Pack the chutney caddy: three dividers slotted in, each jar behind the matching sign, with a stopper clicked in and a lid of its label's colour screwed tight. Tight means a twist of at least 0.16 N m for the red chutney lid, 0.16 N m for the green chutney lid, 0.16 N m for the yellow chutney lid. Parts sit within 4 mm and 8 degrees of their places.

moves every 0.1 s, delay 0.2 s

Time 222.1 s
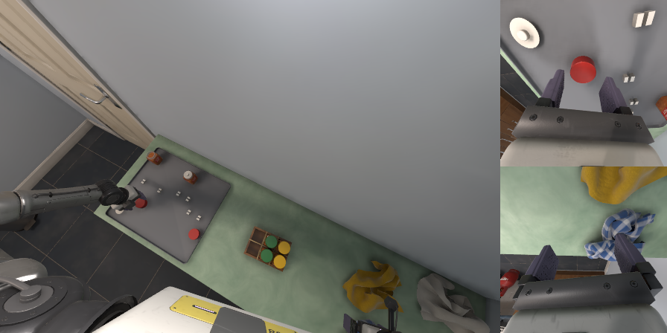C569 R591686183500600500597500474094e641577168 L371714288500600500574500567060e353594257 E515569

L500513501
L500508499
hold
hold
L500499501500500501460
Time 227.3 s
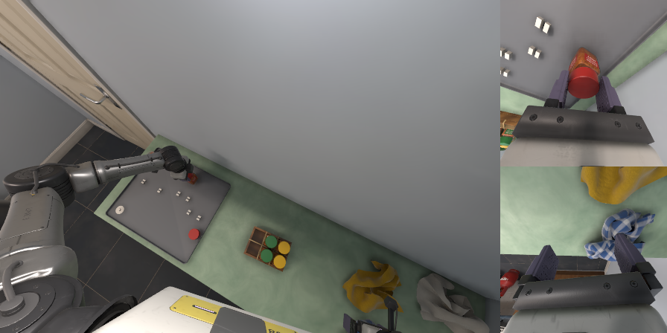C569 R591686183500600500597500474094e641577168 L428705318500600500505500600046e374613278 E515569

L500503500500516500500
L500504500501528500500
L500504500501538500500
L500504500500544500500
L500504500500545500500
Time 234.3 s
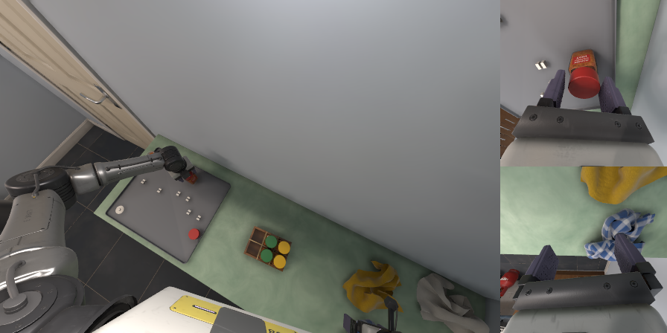C569 R591686183500600500597500474094e641577168 L428706318500600500579500562057e374615276 E515569

L500500500500500500460
hold
hold
L500500500500500500460
L500500500500500500490
L500500500500500500490
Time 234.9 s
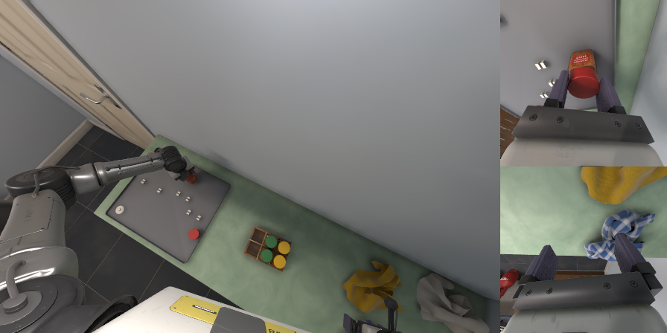C569 R591686183500600500597500474094e641577168 L428706318500600500579500562046e374615276 E515569

L500500500500500500490
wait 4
L500502500500506500500
L500504500500517500500
L500507500500528500500
L500510500500538500500
L500512499501543500500
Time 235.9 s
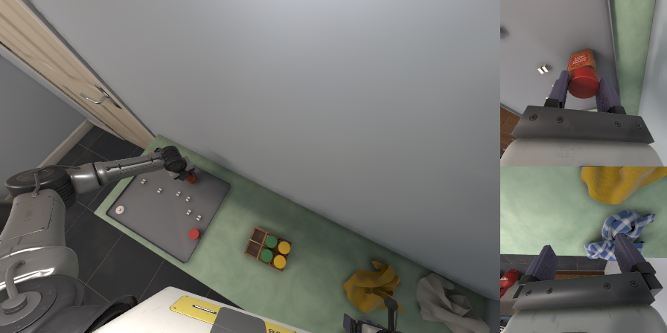C569 R590686183500600500597500474094e641577168 L428706319500600499591500542046e374614277 E515569

L500513499501545500500
L500512499500545500500
L500511498500545500500
L500512498500545500500
L500513498500545501500
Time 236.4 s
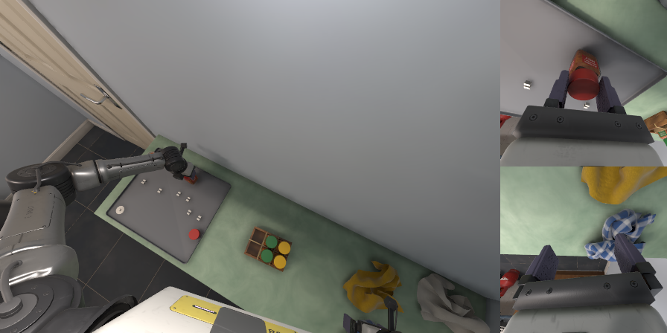C569 R590686183500600500597500474094e641577168 L428707319500600500596500471046e375613279 E515569

L500513498500545501500
L500513498500545500500
L500512498500545500500
L500512498500545501500
L500513499500545500500
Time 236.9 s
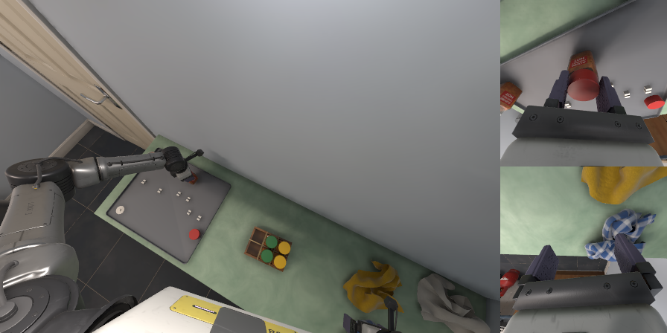C569 R590686183500600500597500474094e641577168 L428707319500600500535500406046e376610282 E515569

L499513499500545500500
L499513499501545500500
L500513499501545500500
L500513499501545501500
L500513499501545500500
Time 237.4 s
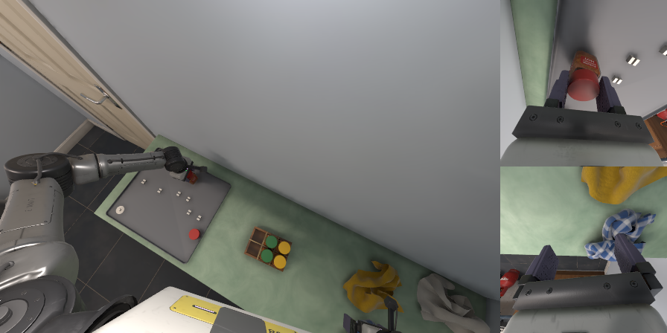C569 R590686183500600500597500474094e641577168 L428707319501600499462500408046e377609283 E515569

L500513499500545500500
L500512499501545500500
L500513499501545500500
L500513499500545500500
L500513499500545500500
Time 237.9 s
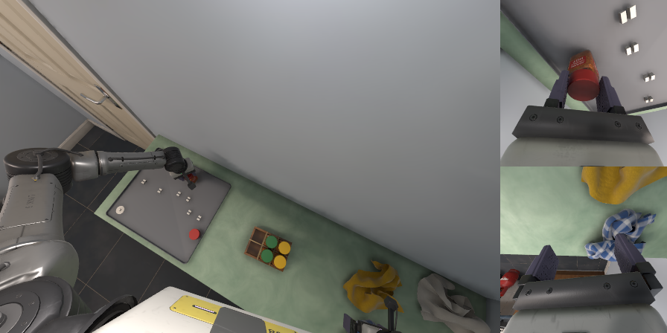C569 R590686183500600500597500474094e641577168 L428707319500600500406500466046e378606286 E515569

L500513499500545500500
L500513499500542500500
L501513498500535500500
L501513496500525500500
L501513494499515500500
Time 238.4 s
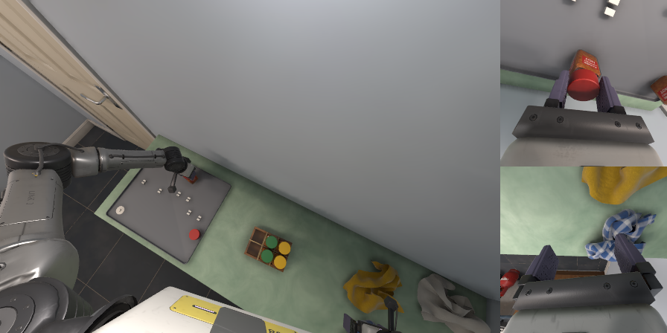C569 R590686184500600500597500474094e641577167 L428707320500600500409500542046e379604288 E515569

L500514494499507500500
hold
hold
L500507493
L500498493
L503485492499499500500
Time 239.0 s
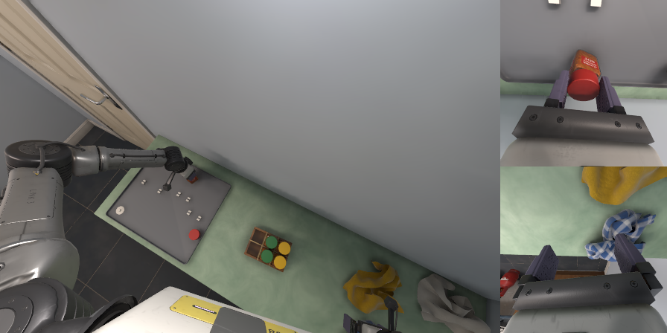C569 R590686184500600500597500474094e641577167 L428707320500600501418500558046e379603289 E515569

L508472493500494500500
L519473486500486501500
L530481475500478500500
L541486466500472500500
L546487462500467500500
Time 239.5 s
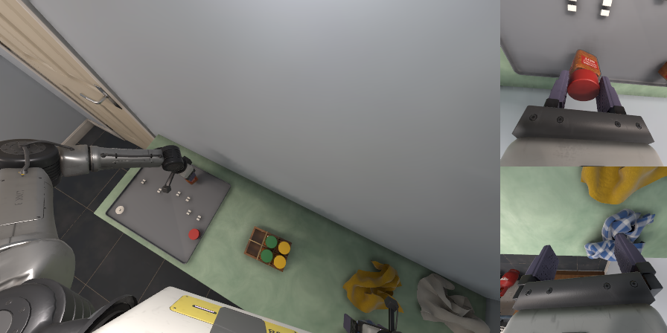C569 R590686183500600500597500474094e641577168 L432698315500600500413500550046e376600288 E515569

L549487461500465500500
L549486460500465500500e523521508
L549486460500465500500
L549486461500464499500
L548487460499464499500
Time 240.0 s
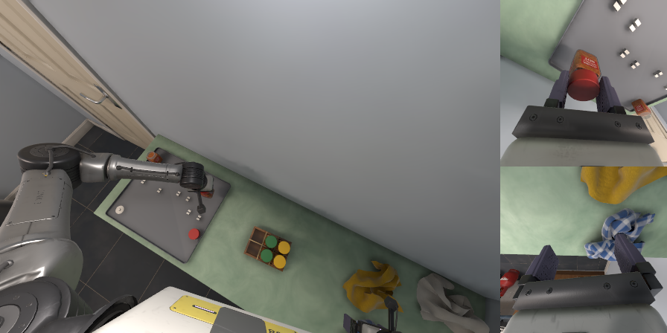C569 R591686183500600500597500474094e641577168 L457691295500600501400500492046e384608290 E515569

L548487460499465500500
L549486460500465500500
L549486460500465500500
L548486460500465500500
L547487462500465500500
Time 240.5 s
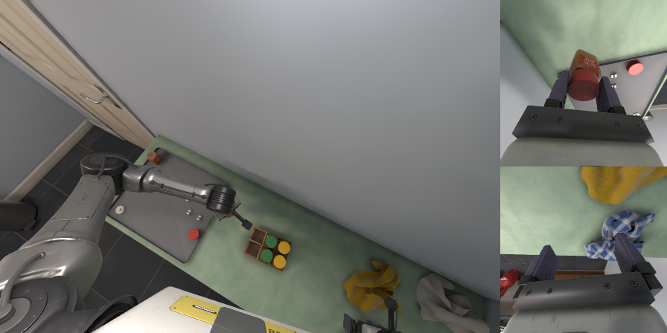C569 R591686183500600500597500474094e641577168 L483683273500600500426500432046e404626291 E515569

L543488466500469499500
L535491471500474499500e543518486
L524499479500482500500e532506496
L515507488500489500500e518504497
L507511495e506504496
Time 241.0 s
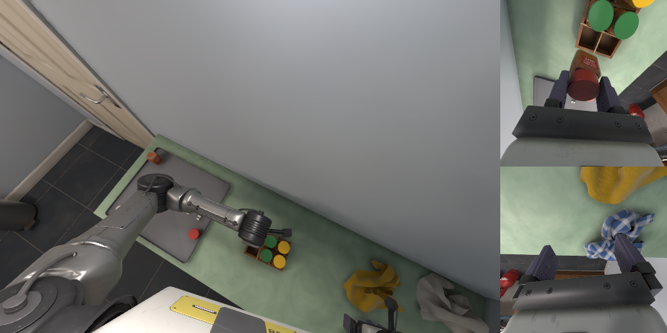C569 R591686183500600500597500474094e641577168 L506676254500600500477500403046e431643282 E515569

L501512498
L499508500500500500500
L499504501
hold
hold
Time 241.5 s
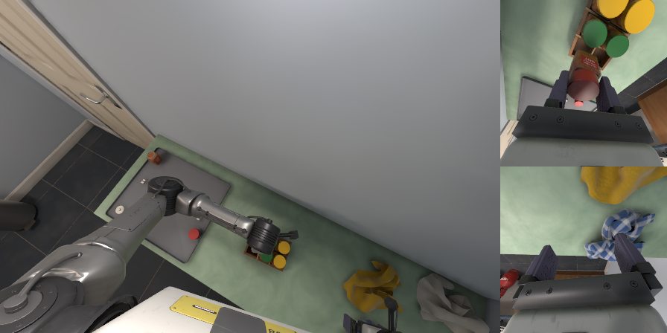C569 R591686183500600500597500474094e641577168 L510681250500600500487500401046e435644280 E515569

hold
L501507500
L501516501
L501524501500501500500
L500528500
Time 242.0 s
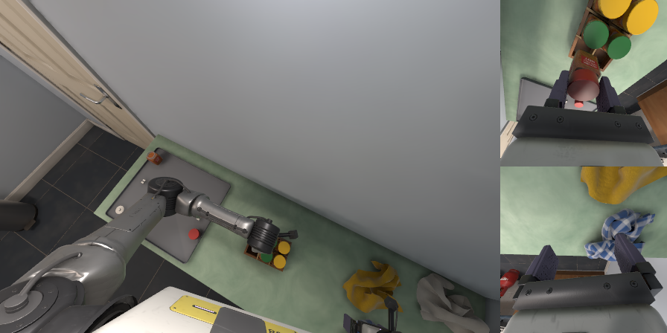C569 R591686183500600500597500474094e641577168 L511684251500600500487500401046e435645280 E515569

L500525500
L500519500
L500510500
hold
hold
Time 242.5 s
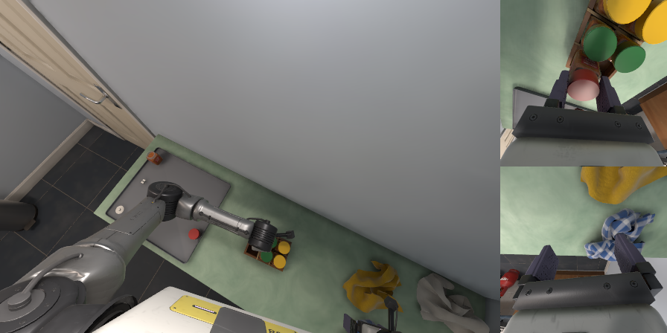C569 R591686183500600500597500474094e641577168 L511696251500600500486500401046e434647277 E515569

hold
L500502500
L500504500
L500505500
L500505500
L500505500
L500505500
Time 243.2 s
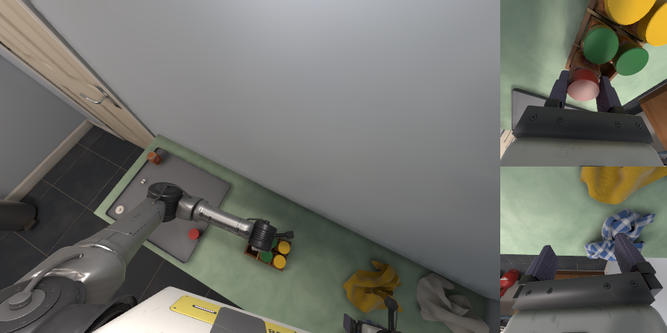C569 R591686183500600500597500474094e641577168 L511698251500600500486500401046e433647276 E515569

L500505500
L500505500
L500505500
L500505500
L500505500
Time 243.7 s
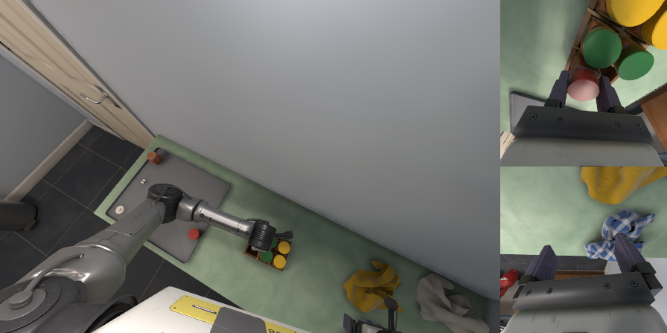C569 R591686183500600500597500474094e641577168 L511701251500600500486500401046e433648275 E515569

L500505500
L500505500
L500505500
L500505500
L500505500
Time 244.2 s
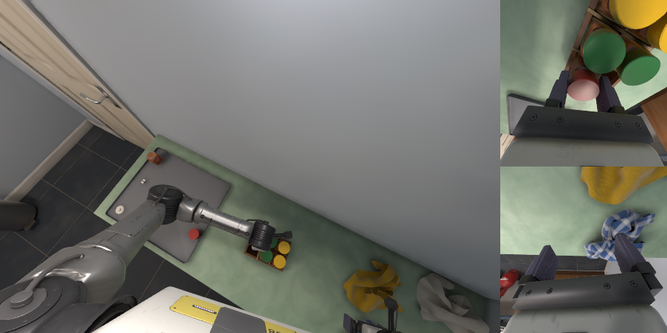C569 R591686183500600500597500474094e641577168 L511704251500600500486500401046e433649274 E515569

L500503500
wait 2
L500501500
L500504500
L500507500500502500500
L500509500500506499500
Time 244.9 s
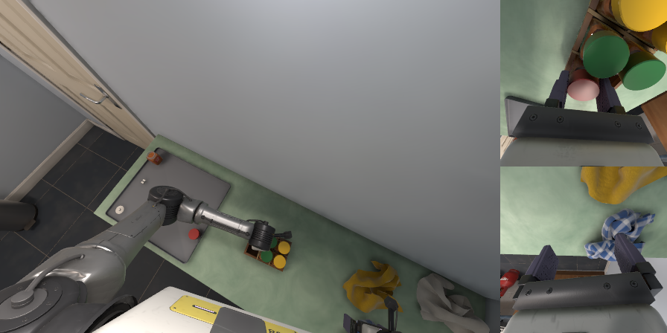C569 R591686183500600500597500474094e641577168 L511706251500600500486500401046e433649274 E515569

L500509500500510499500
L499510500500511499500
L499510500500510500500
L499510500500507500500
L499509500500505500500
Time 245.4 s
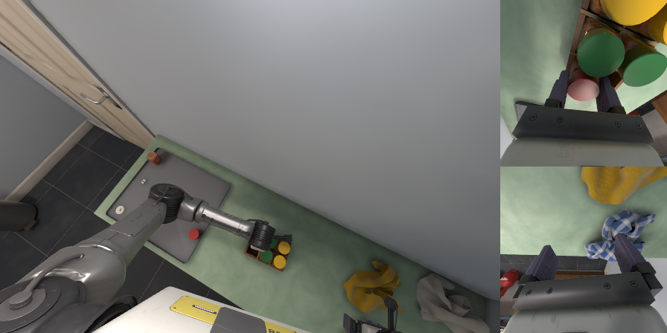C569 R591686183500600500597500474094e641577168 L511706251500600500474500403046e434648275 E515569

L499510500500505500500
L499510500500505500500
L500500500500500500500
hold
R500500500 L501500500500499500500
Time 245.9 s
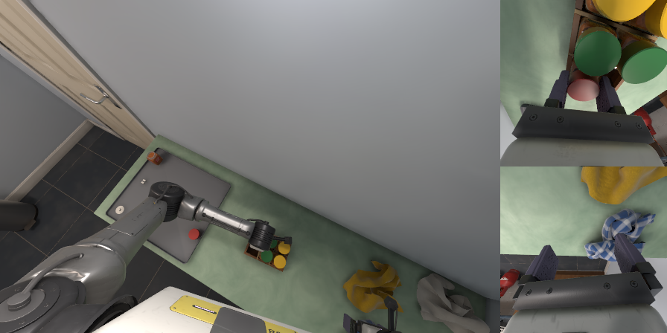C569 R591686183500600500597500474094e641577168 L511706251500600500469500405046e434647277 E515569

hold
hold
L500500500500496500500
L500500500500493500510
L500500500500495500507
hold
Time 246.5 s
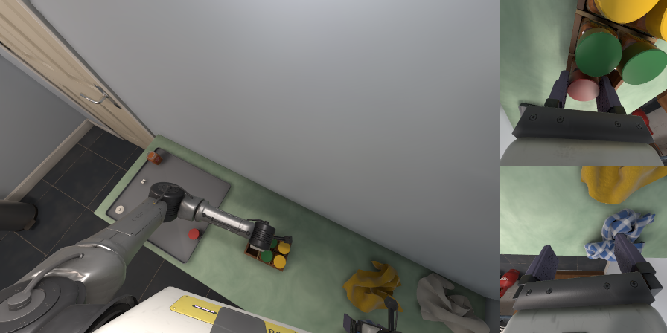C569 R591686183500600500597500474094e641577168 L511706251500600499472499404046e434648276 E515569

hold
hold
hold
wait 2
L500493500
L499486500
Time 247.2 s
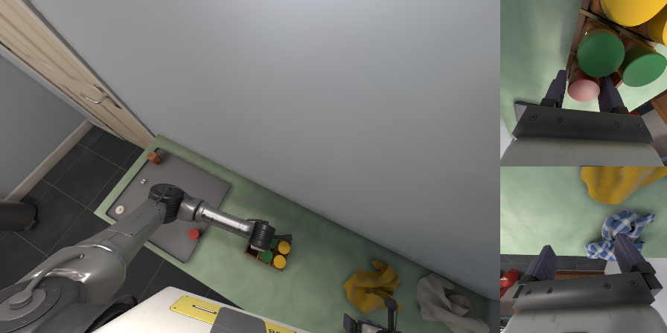C569 R591686183500600500597500474094e641577168 L511706251500600499476499403053e434648275 E515569

L496481501501499500500
L489480502501497500500
L475488504500494500500
L461497507500490500500
L448503509500487500500
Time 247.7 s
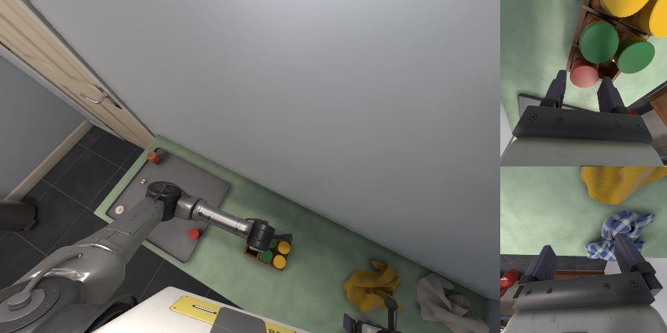C569 R591686183500600500597500474094e641577168 L508698251501600500479501402053e428646277 E515569

L441504511500485500477
L437504511500484501500e437480492
L437504511500484500500e438475491
L438504511500485500500
L437504511500485500500
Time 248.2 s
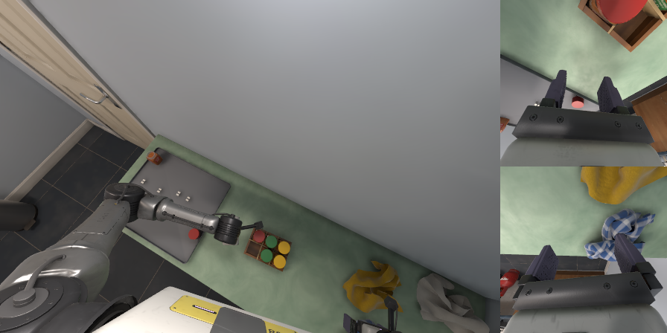C569 R591686183500600500597500474094e641577168 L481699256500600501502501400053e403641275 E515569

L437504511500484500500
L437504512500484500500
L437503511500484500500
L438503511500484500500
L437504511500484500500
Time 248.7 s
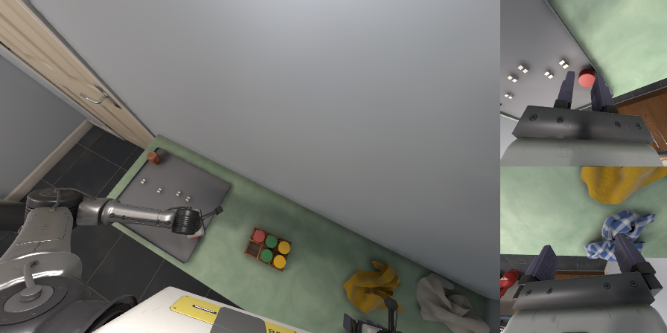C569 R591686183500600500597500474094e641577168 L447701262500600501531500405030e372623266 E515569

L437504512500485500500
L437504511499485500500
L437503512500484500500
L438503511500484500500
L438504511500485500500
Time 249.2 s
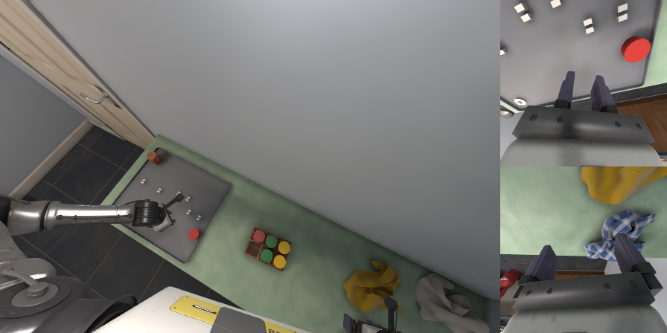C569 R591686183500600500597500474094e641577168 L413703269500600500558500418030e355600257 E515569

L437504511500485501500
L437503511500484501500
L437503511500484500500
L438503511500484500500
L442503511500486500500
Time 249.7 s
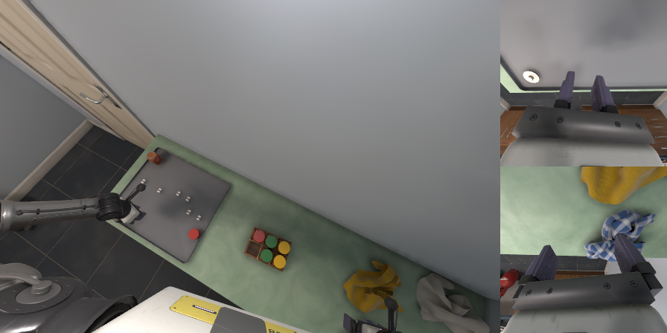C569 R591686183500600500597500474094e641577168 L375705275500600500581500442030e349584251 E515569

L449504509500487500500
L463509507500490500500
L478514504500494500500
L491515502
L497512501
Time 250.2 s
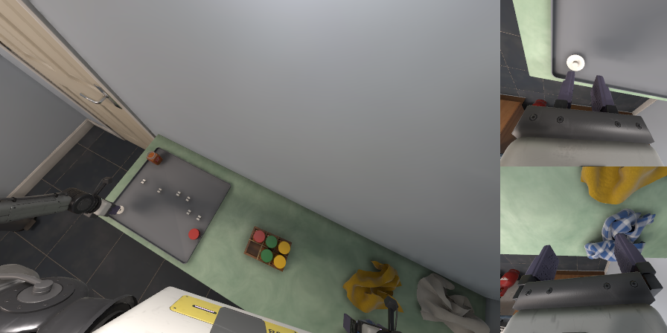C569 R590686183500600500597500474094e641577168 L350707280500600500592500461030e349585251 E515569

L499508500
L500504500
hold
hold
L500500500
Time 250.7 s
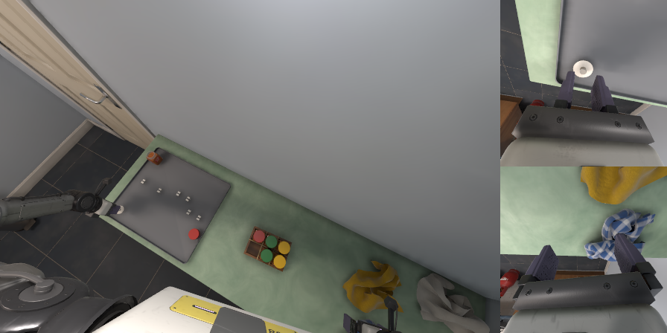C569 R591686183500600500597500474094e641577168 L347713281500600500593500463030e350590252 E515569

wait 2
L500505499
L500510499e504508506
L500516499e506513507
L500518501e506518504
L499517499
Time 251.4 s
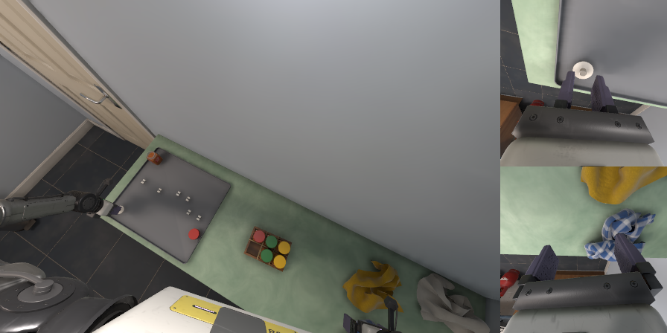C569 R591686183500600500597500474094e641577168 L347716280500600500593500463030e351593254 E515569

L499512500
L500506501
hold
hold
L500500500500500501470
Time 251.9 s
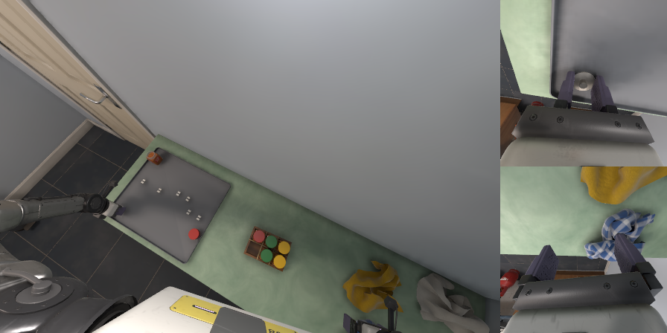C569 R591686183500600500597500474094e641577168 L347722281500600500593500463030e353599254 E515569

L500500500
hold
hold
hold
hold
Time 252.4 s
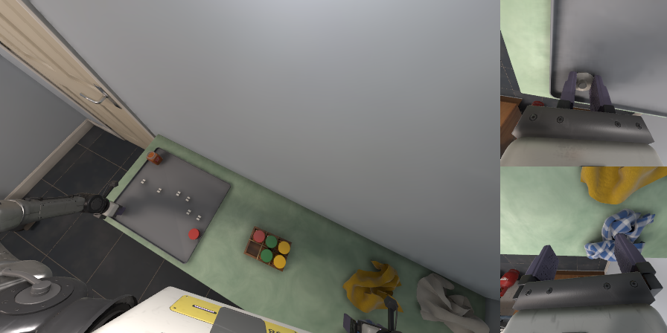C569 R591686183500600500597500474094e641577168 L347722280499600500593501462020e353599254 E515569

hold
hold
L500493500
L501485502500499499500
L504477510500497499500
L510474521500494500500
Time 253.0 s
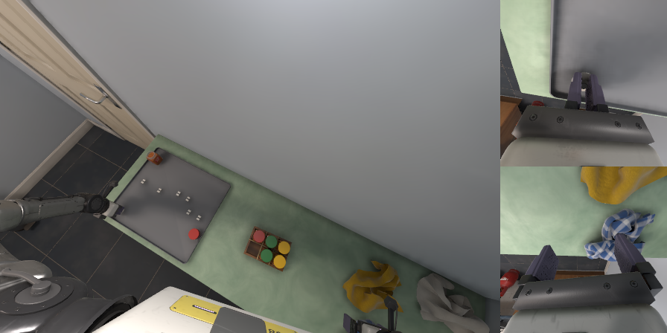C569 R591686183500600500597500474094e641577168 L347721280499600500593501463011e353598254 E515569

L518476536500490500500
L524479547499486500500
L527480553500484500500
L527480554500484500500
L527480554500484500500
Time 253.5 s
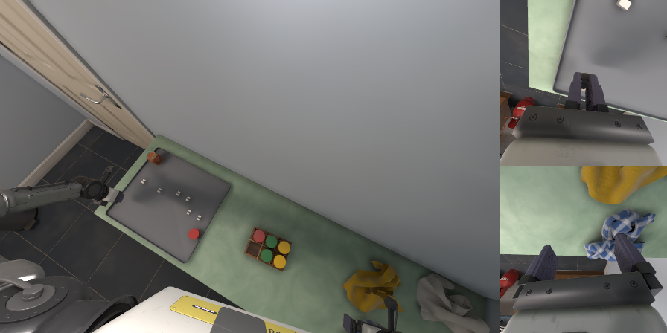C569 R591686183500600500597500474094e641577168 L354709295500600500597500477011e352591256 E515569

L527480555500484500500
L527479555500484500500
L526480554500484500500e518510526
L524482549501486500500e519508527
L521485542501488500500
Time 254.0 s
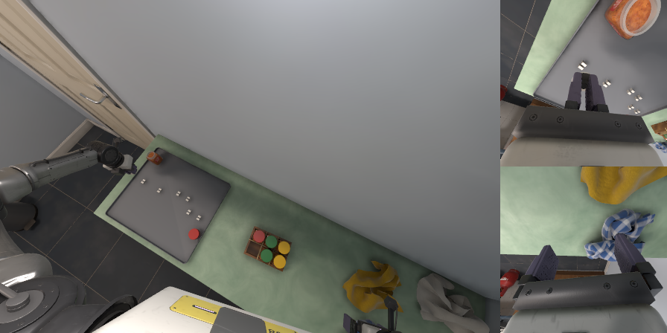C569 R591686183500600500597500474094e641577168 L369698324500600500600500508011e357596266 E515569

L514495529500491500500
L509506517500495500500
L504511507
L501511502
L500508500
